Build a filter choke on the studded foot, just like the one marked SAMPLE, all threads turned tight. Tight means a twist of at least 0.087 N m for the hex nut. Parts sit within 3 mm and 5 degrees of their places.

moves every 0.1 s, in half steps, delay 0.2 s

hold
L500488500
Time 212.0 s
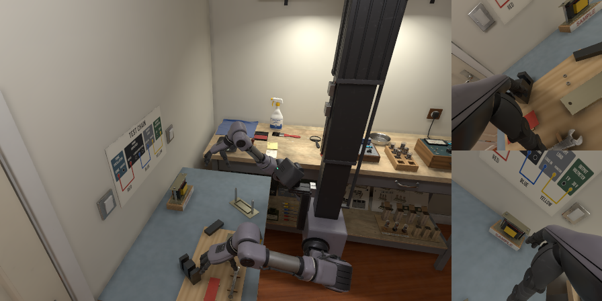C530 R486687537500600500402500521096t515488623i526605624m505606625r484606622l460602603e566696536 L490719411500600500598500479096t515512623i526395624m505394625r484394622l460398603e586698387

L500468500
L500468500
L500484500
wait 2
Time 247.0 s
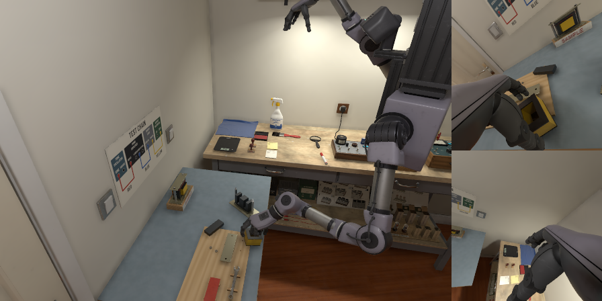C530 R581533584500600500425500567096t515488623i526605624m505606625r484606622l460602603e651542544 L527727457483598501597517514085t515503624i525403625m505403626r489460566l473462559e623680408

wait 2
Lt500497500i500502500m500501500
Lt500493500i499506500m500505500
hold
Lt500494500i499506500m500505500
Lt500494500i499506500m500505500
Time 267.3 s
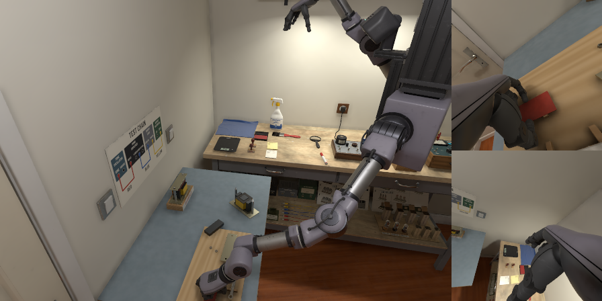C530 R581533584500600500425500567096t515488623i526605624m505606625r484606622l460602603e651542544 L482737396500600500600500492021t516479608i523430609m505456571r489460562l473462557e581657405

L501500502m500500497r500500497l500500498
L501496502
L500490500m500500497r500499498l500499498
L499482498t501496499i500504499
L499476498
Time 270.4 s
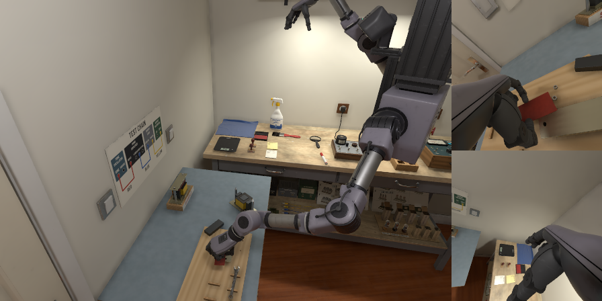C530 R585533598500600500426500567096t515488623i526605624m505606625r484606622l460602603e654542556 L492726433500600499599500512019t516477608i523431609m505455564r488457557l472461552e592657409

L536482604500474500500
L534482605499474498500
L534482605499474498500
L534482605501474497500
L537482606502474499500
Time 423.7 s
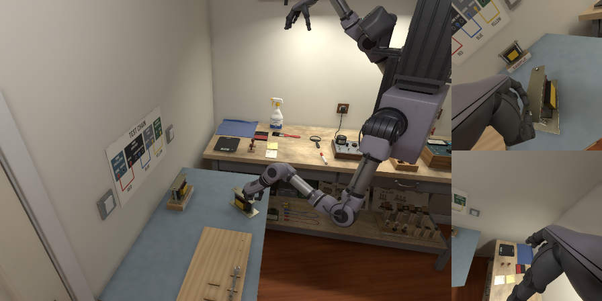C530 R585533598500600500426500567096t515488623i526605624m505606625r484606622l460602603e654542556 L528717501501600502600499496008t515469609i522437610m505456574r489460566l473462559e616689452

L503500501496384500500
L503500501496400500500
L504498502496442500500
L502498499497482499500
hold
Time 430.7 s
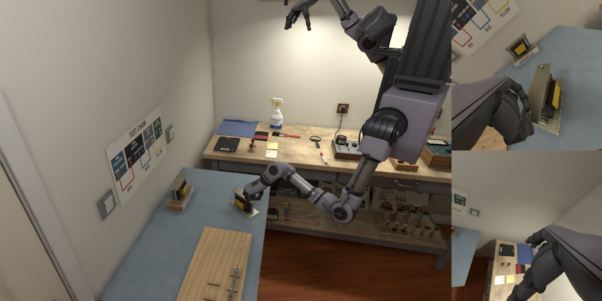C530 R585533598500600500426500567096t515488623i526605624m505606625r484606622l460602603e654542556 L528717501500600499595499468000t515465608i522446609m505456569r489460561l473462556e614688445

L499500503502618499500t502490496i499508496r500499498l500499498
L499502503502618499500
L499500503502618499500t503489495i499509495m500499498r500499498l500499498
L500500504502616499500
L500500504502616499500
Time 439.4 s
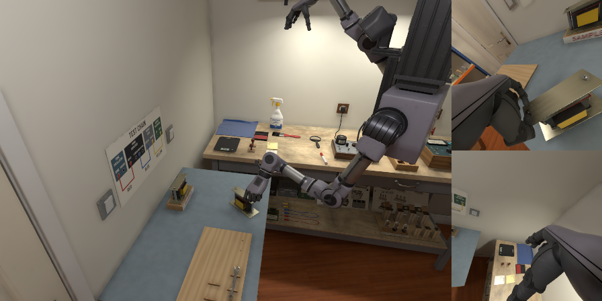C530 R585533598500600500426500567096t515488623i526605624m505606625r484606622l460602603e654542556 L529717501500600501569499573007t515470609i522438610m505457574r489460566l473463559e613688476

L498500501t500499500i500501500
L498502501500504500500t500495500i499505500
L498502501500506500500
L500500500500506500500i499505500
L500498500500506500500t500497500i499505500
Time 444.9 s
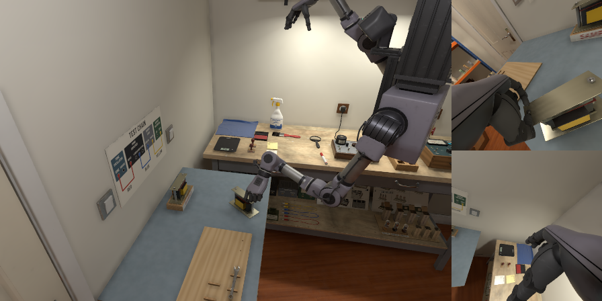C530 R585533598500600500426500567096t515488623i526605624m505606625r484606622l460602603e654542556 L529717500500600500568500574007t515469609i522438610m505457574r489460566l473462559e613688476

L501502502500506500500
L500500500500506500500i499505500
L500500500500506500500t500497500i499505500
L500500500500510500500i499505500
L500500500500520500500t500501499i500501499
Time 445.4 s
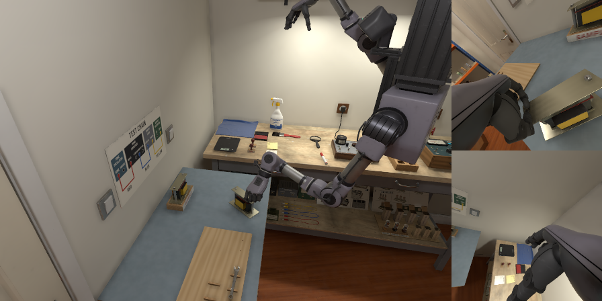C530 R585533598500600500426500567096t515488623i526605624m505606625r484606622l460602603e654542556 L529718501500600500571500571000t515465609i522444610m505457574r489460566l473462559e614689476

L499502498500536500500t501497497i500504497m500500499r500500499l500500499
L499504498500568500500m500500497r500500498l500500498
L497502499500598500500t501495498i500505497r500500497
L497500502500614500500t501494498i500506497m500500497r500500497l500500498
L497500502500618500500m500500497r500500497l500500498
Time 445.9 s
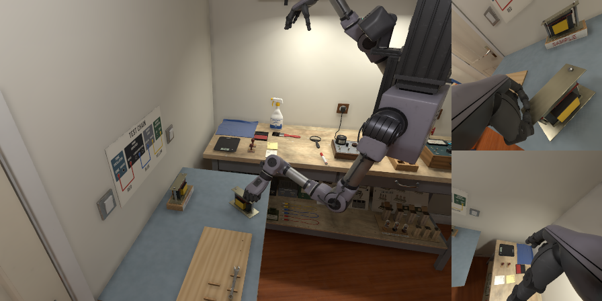C530 R585533598500600500426500567096t515488623i526605624m505606625r484606622l460602603e654542556 L529718501501600500595499530000t515465608i522445609m505457572r489460564l473462558e618690464

L497500502502618499500t501493498i499507497m500500497r500500497l500500498
L498500504502616499500t502492497m500500497r500499498l500500498
L499500503502618499500
L499502503502616499500t503490496i500507496m500499498r500499498l500499498
L499502503503616498500
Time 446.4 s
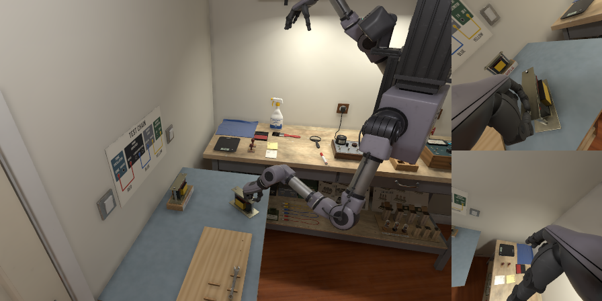C530 R585533598500600500426500567096t515488623i526605624m505606625r484606622l460602603e654542556 L528718502500600498574498432000t514465608i521446610m505456567r488459560l473462555e607682434

L499502503503614498500t503489495i500508495m500499498r500499498l500499498
L500502504502614499500t503488494i499509494m500500497r500499498
L500502504502616499500
L502500503501616497500m500500498r500499498l500499499
L502500503501610497500
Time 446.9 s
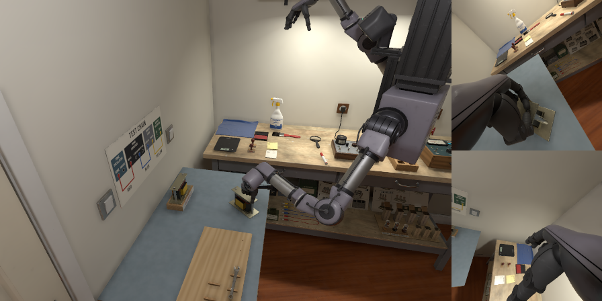C530 R585533597500600500426500567096t515488623i526605624m505606625r484606622l460602603e654542556 L529718502499600499479498402000t515465608i521446609m505456564r488458557l473461553e588672435

L502500503501570497500
L500500504501528497500
hold
hold
L500500500500500500500
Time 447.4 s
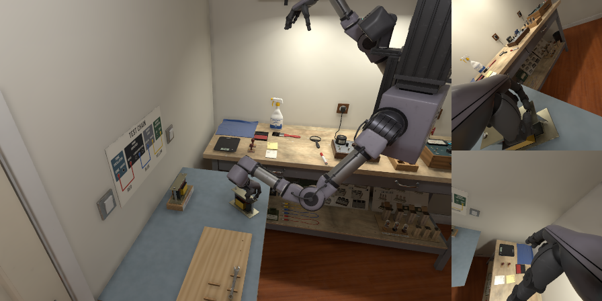C530 R585533597500600500426500567096t515488623i526605624m505606625r484606622l460602603e654542556 L529718502500600500432500426000t515465608i521446609m505455563r488457556l472460552e581671450

hold
hold
hold
L499500503500494500500t502490495i499508495l500499499
L500500504500486500500t501496498i500504498
L499500503500474500500t500501500i500499500l500501500
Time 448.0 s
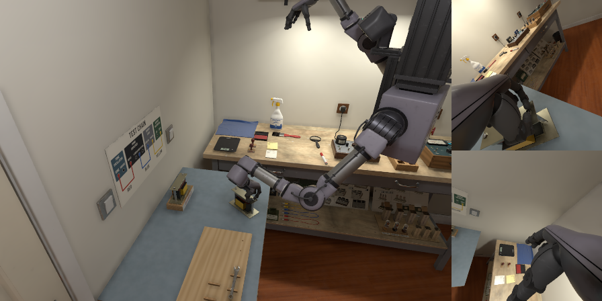C530 R585533598500600500426500567096t515488623i526605624m505606625r484606622l460602603e654542556 L529718502500600500433500425000t515465608i521446609m505455563r488457556l472460552e581671450

L499500503500458500500l500501501
L497502499500428500500t500501500i500498500
L498502497500400500500t500501500i500498500
L500502496500386500500t500502500i500497500
L499500498500386500500t500505500i501494500m500501502r500501502l500500501
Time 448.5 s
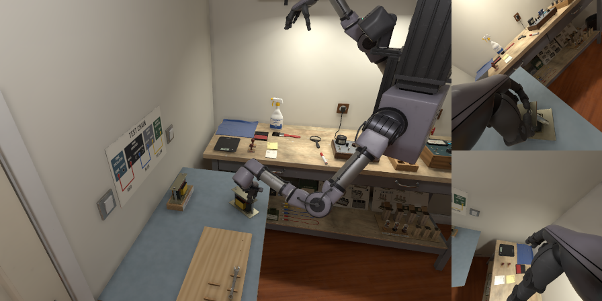C530 R585533598500600500426500567096t515488623i526605624m505606625r484606622l460602603e654542556 L528718502500600499479499402002t515467608i522445609m505455563r488457556l472461552e587672435

L499498498501386502500t500503500m500501506r500501505l500501504
L499498498502384503500t500501500i500496500r500501505l500502505
L501500497502382503500m500500506r500501505l500502505
L501500497501384502500m500500506r500501505l500501504
L501500497498384501500r500501504
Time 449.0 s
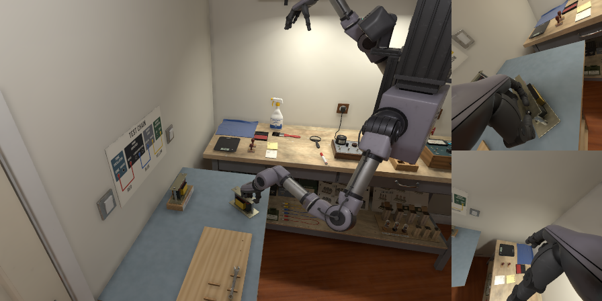C530 R585533598500600500426500567096t515488623i526605624m505606625r484606622l460602603e654542556 L528718502501600500574499432008t515470608i522438609m505457569r488458561l473462557e606681433

L502500496498382501500r500501503
L503500498498380501500
L503500498496382500500
L504500500496382500500
L504498500496392500500
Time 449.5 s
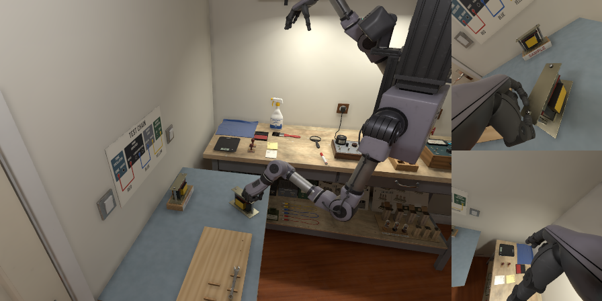C530 R585533598500600500426500567096t515488623i526605624m505606625r484606622l460602603e654542556 L529718501501600501592499540007t515470608i522438609m505457574r489460566l473463559e617690463

L503498501497430499500
L501498502497472499500
hold
hold
L499500498t500498500i500501500
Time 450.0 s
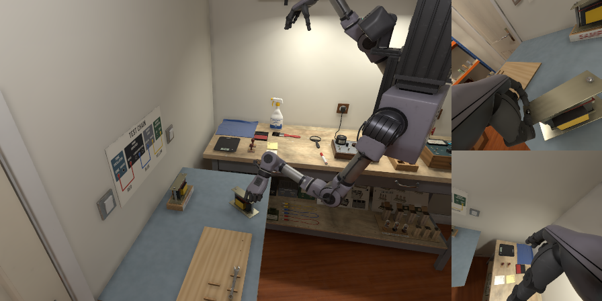C530 R585533598500600500426500567096t515488623i526605624m505606625r484606622l460602603e654542556 L529718501500600501568499574007t515470608i522438609m505457574r489460566l473463559e613688476

L499502498500504500500t500495500i499505500
L499502498500506500500
L499500498500506500500t500496500i499505500
L499498498500506500500t500497500i499505500
L500500500500510500500t500502500i499505500
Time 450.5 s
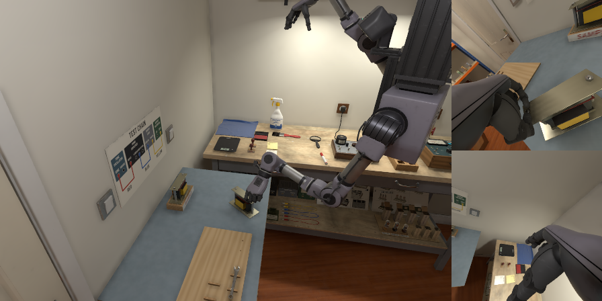C530 R585533598500600500426500567096t515488623i526605624m505606625r484606622l460602603e654542556 L529718500501600500570499571000t515465609i522444609m505457574r489460566l473463559e614688475

L498500501500522500500i499505500
L498502501500536500500t501498499i500502499
L500502500500568500500t501495498i500503497m500500498r500500498l500500499
L498502501500598500500t501493498i500505497m500500497r500500497l500500498
L497502499500614500500t501493497i500506496m500500497l500500497
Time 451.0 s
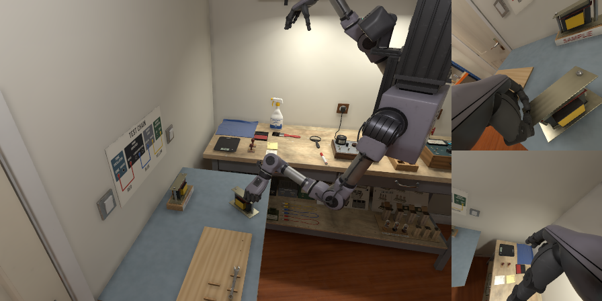C530 R585533598500600500426500567096t515488623i526605624m505606625r484606622l460602603e654542556 L528718501501600500588499548000t515466608i521446610m505457574r489460565l473463559e616690469

L497502499500618500500t501492497i500507496m500500497r500500497
L498502501501618502500i499508496m500500497r500500497l500500498
L498500501503616501500t502491497m500500497l500500498
L499500503502618499500t502491496m500500497r500499498
L499502503502616499500t502490496i499508495m500500497r500499498l500499498
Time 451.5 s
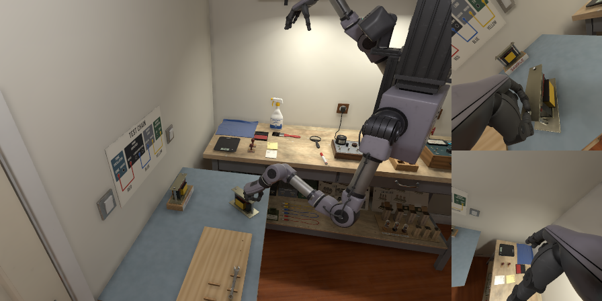C530 R585533598500600500426500567096t515488623i526605624m505606625r484606622l460602603e654542556 L528718501500600499586499449000t515466608i521447610m505456569r489460561l473463556e611685439

L499502503502616499500
L501502502501616497500t503488495i499509494m500499498r500499498l500499498
L501502502501616497500
L501502502502616499500t503488494i499510493m500499498r500499498l500499498
L501502502502618499500
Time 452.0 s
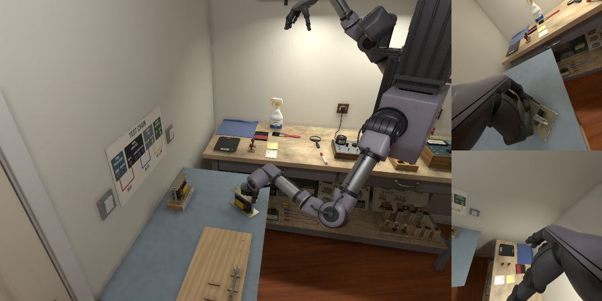C530 R585533598500600500426500567096t515488623i526605624m505606625r484606622l460602603e654542556 L528718502499600498500498400000t515465609i521446610m505456565r488458558l473461553e591672431

L501500502501612497500
L501500502501572497500
L499500503499530498500
hold
hold
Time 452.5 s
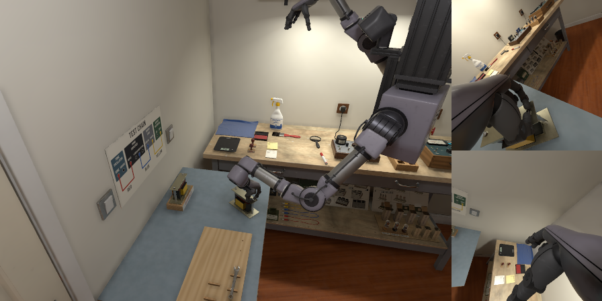C530 R585533597500600500426500567096t515488623i526605624m505606625r484606622l460602603e654542556 L529718502499600500433500426000t515465608i521446609m505455564r488458557l472461552e581671450

L500500500500500500500
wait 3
L498500501500494500500t502490495i499509495m500500499r500499499l500499499
L498500501500486500500t501496498i500504498r500500499
L498500501500474500500t500501500i500499500m500500501r500501500l500501500
L498500501500458500500m500500501r500501501l500501501
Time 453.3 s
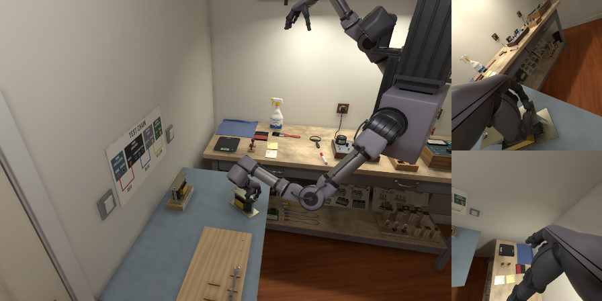C530 R585533598500600500426500567096t515488623i526605624m505606625r484606622l460602603e654542556 L529718502500600500434499425000t515465609i521446610m505455563r488457556l472460551e581671449

L497502499500428500500t500501500
L498502497500400500500t500502500i500498500
L500502496500388500500t500503500i500496500m500501502r500500502l500500502
L498500497503382501500t500505500i501492500m500501504r500501504l500501503
L499500498504384502500t500503500m500500506r500501505l500501505
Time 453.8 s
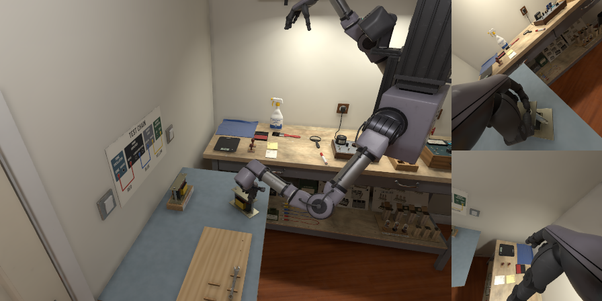C530 R585533598500600500426500567096t515488623i526605624m505606625r484606622l460602603e654542556 L528718502500600498489498401002t515467609i522444609m505455564r488458557l472461552e590672431

L501500497501384502500t500501500i500496500m500500506r500501505l500501505
L501500497501384502500m500500506r500501505l500501504
L501498497499382503500
L502500496498384501500l500500501
L502500499498382501500m500500501r500500501l500500501
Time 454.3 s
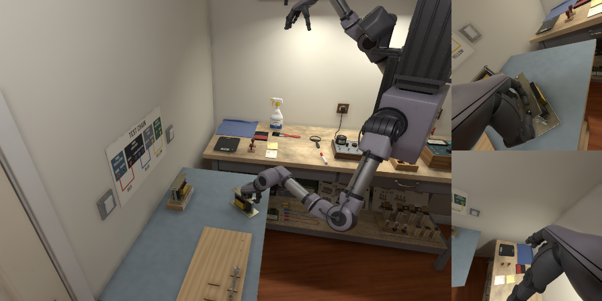C530 R585533598500600500426500567096t515488623i526605624m505606625r484606622l460602603e654542556 L528718501501600500586499448008t515470608i522437609m505456573r489460565l473463558e610684437

L502502496497382502500r500500501
L504500500496382500500
L505500501497382499500
L504498502497392499500
L504500500496428500500
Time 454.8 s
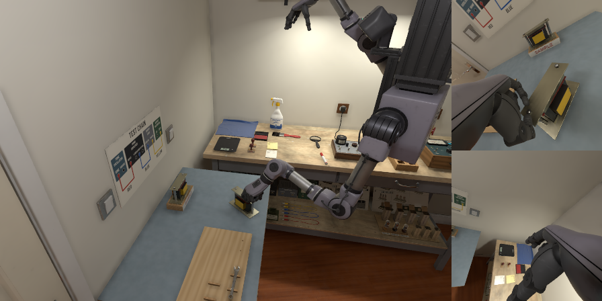C530 R585533598500600500426500567096t515488623i526605624m505606625r484606622l460602603e654542556 L529718501501600502592499540008t515470608i522437609m505456574r489460566l473463559e616690468

hold
L502500499497494499500
hold
Lt500498500i500502500
L500502500499502498500t500495500i499505500
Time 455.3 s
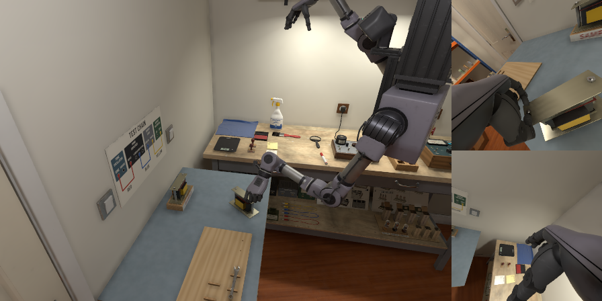C530 R585533598500600500426500567096t515488623i526605624m505606625r484606622l460602603e654542556 L529718500500600500568500574008t515470608i522437609m505456574r489460566l473463559e613688476

L500502500500504500500
L500500500500506500500i499505500
L502500499500506500500t500497500i499505500
L500500500500506500500t500503500i499505500
L500500500500510500500i499505500
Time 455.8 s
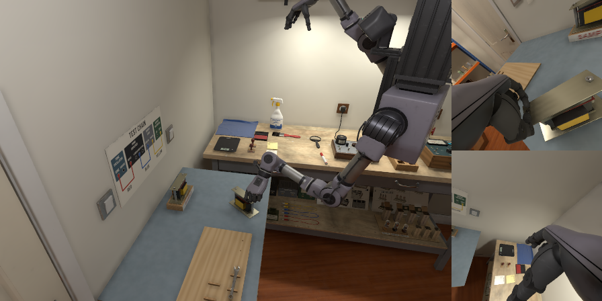C530 R585533598500600500426500567096t515488623i526605624m505606625r484606622l460602603e654542556 L529718501500600500570500572000t515465609i522443610m505456574r489460566l473463559e614688476

L499500498500520500500t501499499i500502499
L500502500500536500500t501495498i500503497m500500498r500500498l500500499
L498502501500568500500t501494498i500503497m500500497r500500497l500500498
L497500502500598500500t501493498i500505497m500500497l500500497
L496500500500614500500i499506497m500500497r500500497
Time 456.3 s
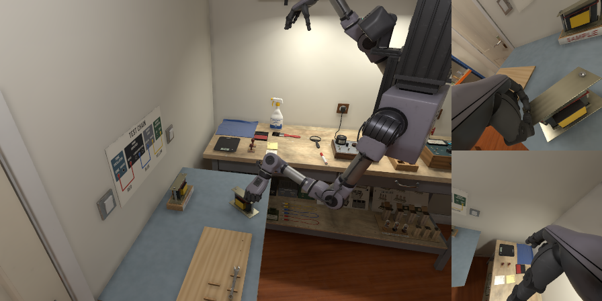C530 R585533598500600500426500567096t515488623i526605624m505606625r484606622l460602603e654542556 L529718501500600500583500555000t515466608i522446610m505456573r489460565l473463559e616690469

L497500502500616500500t501493497m500500497r500500497l500500498
L497500502502618499500t502492497i500507497m500500497l500500498
L498500501502616499500t502491496i499507496m500500497r500499498
L499500503502616499500t502490496i499508496m500500497r500499498l500499498
L499500503502616499500
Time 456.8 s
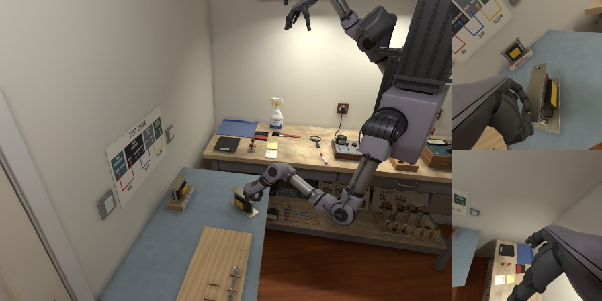C530 R585533598500600500426500567096t515488623i526605624m505606625r484606622l460602603e654542556 L528718501501600498591499458000t515465609i521446610m505456568r489460561l473462555e610685439

L499500503503616498500t502489495i499509495m500499498r500499498l500499498
L499502503503616498500t503488494i499510494m500499498r500499498l500499498
L499500503502616499500
L501500502502616499500m500500498r500499498
L501500502501618497500l500499499
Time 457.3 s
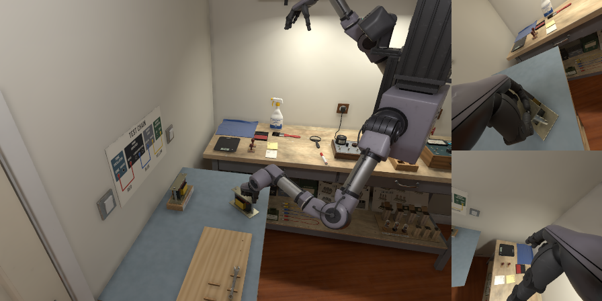C530 R585533598500600500426500567096t515488623i526605624m505606625r484606622l460602603e654542556 L528718502499600499510499400000t515465609i521447610m505455564r488458558l473461552e591672431

L501500502501610497500
L501500502501572497500
L499500503499528498500
hold
hold
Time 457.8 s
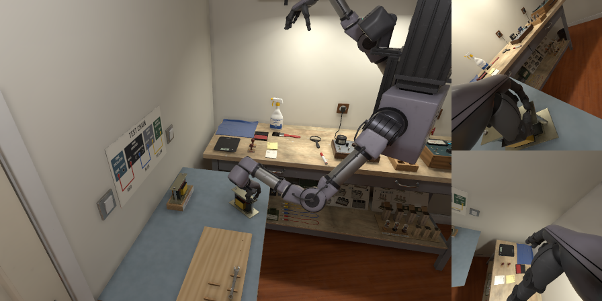C530 R585533598500600500426500567096t515488623i526605624m505606625r484606622l460602603e654542556 L529718502500600501433500426000t515465609i521446610m505455563r488457556l472460551e581671450

L500500500500500500500
hold
hold
hold
L499500503500494500500t502489495i499509495
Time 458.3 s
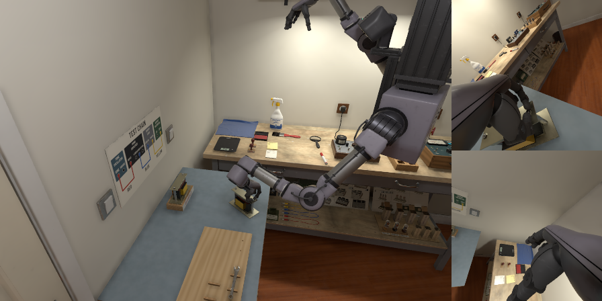C530 R585533598500600500426500567096t515488623i526605624m505606625r484606622l460602603e654542556 L529718502500600500432500427000t515465609i521446610m505455563r488457556l472460551e581671450

L499500503500486500500t501495498i500504498
L498500501500474500500t500501500i500499500
L497500502500458500500
L497502499498428501500t500501500
L498502497500400500500t500502500i500498500
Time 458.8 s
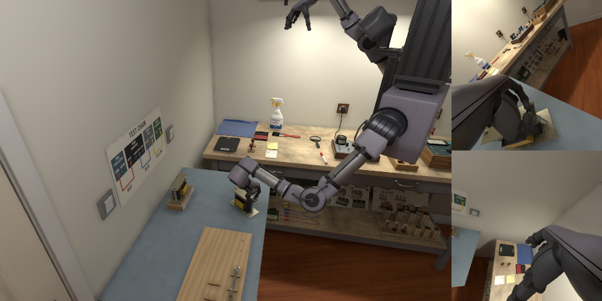C530 R585533598500600500426500567096t515488623i526605624m505606625r484606622l460602603e654542556 L529718503500600500443500418000t515466609i521446610m505455563r488457556l472460551e583671445

L500500496500386500500t500503500i500496500m500501502r500501502l500501502
L498500497503384501500t501506500i501492500m500501505r500502504l500501504
L499500498503382501500t501504500i501493500m500501507r500502506l500501504
L501500497501384502500t500501500m500501507r500502506l500501505
L501500497499384503500i500499500m500500506r500501505l500501504
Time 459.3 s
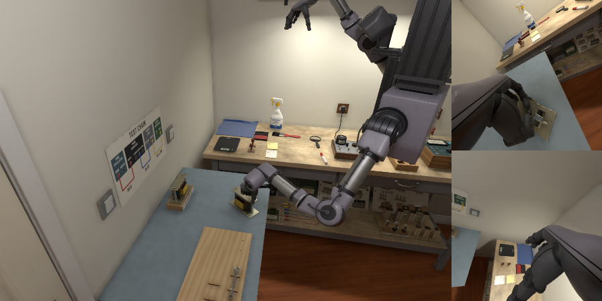C530 R585533598500600500426500567096t515488623i526605624m505606625r484606622l460602603e654542556 L528718502501600499540499408008t515471609i522439610m505457567r488459560l473461555e598675428

L500500496499384503500t500498500r500500504
L502500496499382503500m500499502l500501502
L501500497498384501500m500500501
L503502498497382499500m500500501
L503500498497382499500
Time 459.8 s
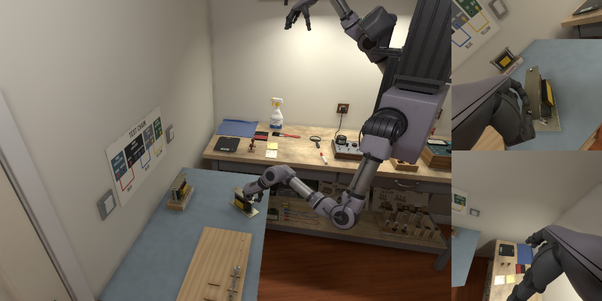C530 R585533598500600500426500567096t515488623i526605624m505606625r484606622l460602603e654542556 L528718501501600501597499478007t515469609i522438610m505456573r489460566l473462559e616689450

L505500501496382500500
L504498500496388500500
L504498502496428500500
L502498499497472499500
L502500499497494499500
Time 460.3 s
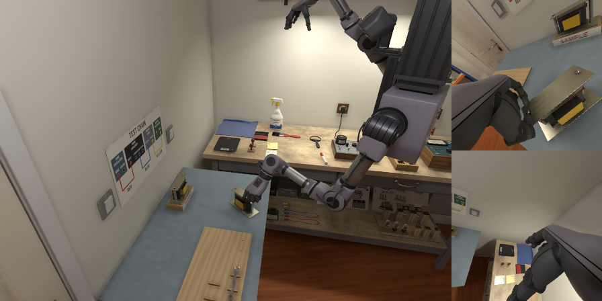C530 R585533598500600500426500567096t515488623i526605624m505606625r484606622l460602603e654542556 L529718501500600501570499572007t515469609i522438610m505457574r489460566l473463559e614688475

L500500500
hold
hold
hold
L500502500500502500500t500497500i500504500
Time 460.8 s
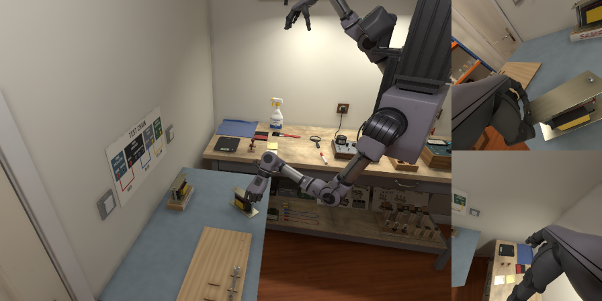C530 R585533598500600500426500567096t515488623i526605624m505606625r484606622l460602603e654542556 L529718501500600500568500574007t515469609i522438610m505457574r489460566l473463559e613688476

L500502500500504500500t500495500i499505500
L502502499500504500500i500505500
L500500500500506500500t500496500i499505500
L499500498500508500500t500502500i500505500
L499502498500510500500i500505500
L499502498500520500500t501496497i500504497
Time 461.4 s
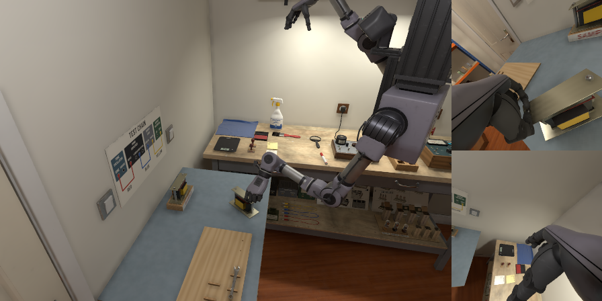C530 R585533598500600500426500567096t515488623i526605624m505606625r484606622l460602603e654542556 L529718501500600500571500571000t515465609i522444610m505457574r489460566l473463559e614689475

L500502500500534500500m500500498r500500499l500500499
L500502500500548500500t501493498i500503498r500500498l500499498
L498502501500560500500m500500498
L498502501500566500500m500500498
L498502501502566499500i500504498r500500499
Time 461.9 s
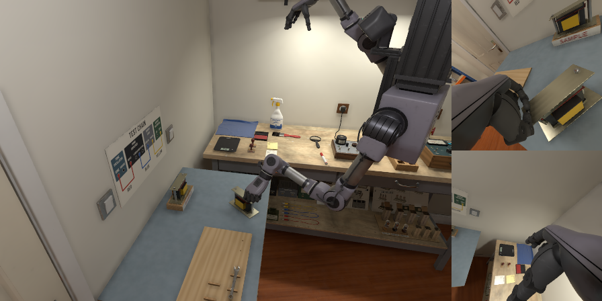C530 R585533598500600500426500567096t515488623i526605624m505606625r484606622l460602603e654542556 L529718500500600500588500547000t515465608i522445609m505457572r489460564l473462558e617690467

L500502500502556499500
L500502500500546500500
L500502500500542500500
L498502501500540500500
L500504500502538499500
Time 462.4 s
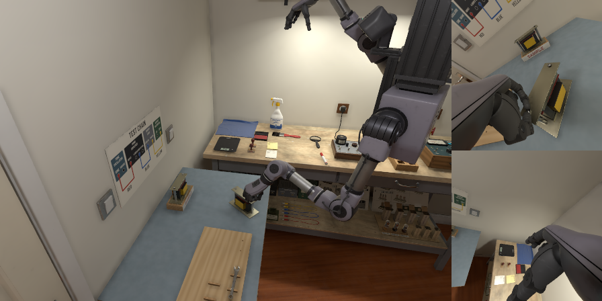C530 R585533598500600500426500567096t515488623i526605624m505606625r484606622l460602603e654542556 L528718501500600499600500498000t515464608i522445610m505457571r489460563l473462558e617690453

L500504500502540499500
L500504500500540500500
L500504500500540500500
L500504500502538499500
L500504500502540499500
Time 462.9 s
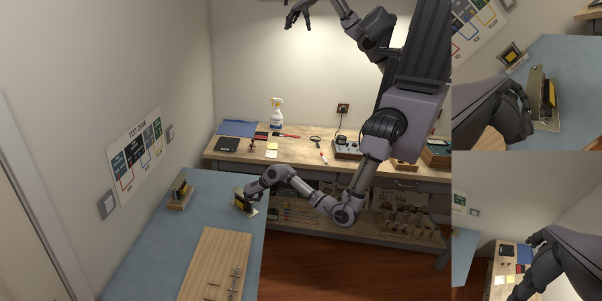C530 R585533598500600500426500567096t515488623i526605624m505606625r484606622l460602603e654542556 L528718501500600499593500463000t515465608i522445610m505457571r489460563l473462558e613686442

L498504501500540500500
L500504500500538500500
L500504500500538500500
L500504500500540500500
L501504502501540497500
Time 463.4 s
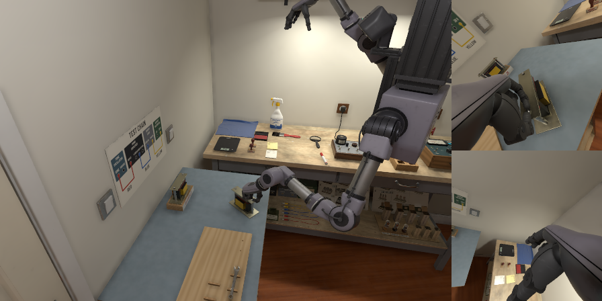C530 R585533598500600500426500567096t515488623i526605624m505606625r484606622l460602603e654542556 L528718501500600499574500433000t515465608i522445610m505457571r489460563l473462558e606681432

L501504502501540497500
L501504502500538500500
L501504502500538500500
L501504502501540497500
L501504502501540497500i500506497l500500499
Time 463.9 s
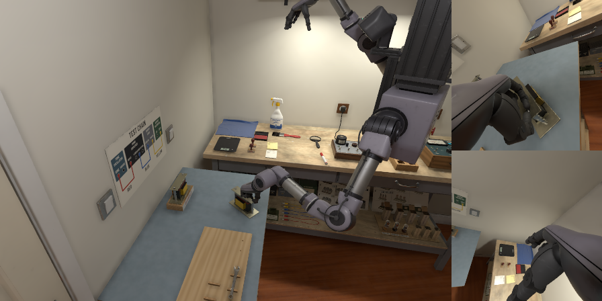C530 R585533598500600500426500567096t515488623i526605624m505606625r484606622l460602603e654542556 L528718502499600499546500411000t515465608i522445610m505457571r489460563l473462558e599675427

L501504502500540500500t501493498m500500499r500500499
L501504502500540500500
L501504502500540500500t500492497i499508496l500500499
L501504502499540498500t500491496i499508495m500500499r500500499
L501504502499540498500
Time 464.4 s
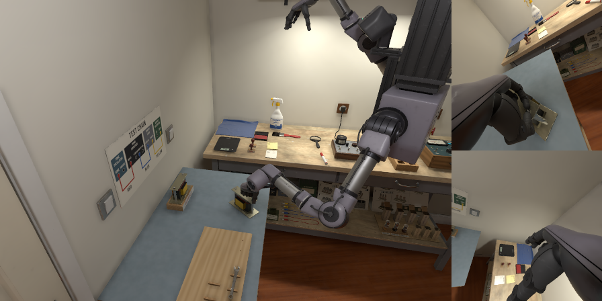C530 R585533598500600500426500567096t515488623i526605624m505606625r484606622l460602603e654542556 L528718502499600500512500401000t516465609i522445610m505457570r489460562l473462557e592672429

L501504502501540497500t501489495i499510494m500500499l500500499
L501504502502540499500
L501504502500540500500
L503504501499540498500t501487495i499511493m500500499r500499499
L503504501499540498500
